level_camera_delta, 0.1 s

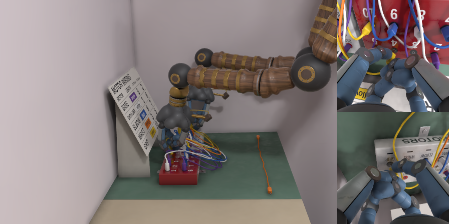R 74 528 1782, -20 97 -16, -76 -26 -60, 0, tips 0 18 149, 10 0 177, 0 -23 112, -17 0 180. L -20 528 1510, -16 97 21, 59 26 -76, 0, tips 0 -18 150, 14 -1 179, 0 23 112, -13 -1 178. Base. Camera 600, -2 25 97, 100 6 0

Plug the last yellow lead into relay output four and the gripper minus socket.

R501507501500500500500t500502499i497500498m500498502r503500498 L501508499500500500501t500498500i492501496m500502501r507501496 B500500500
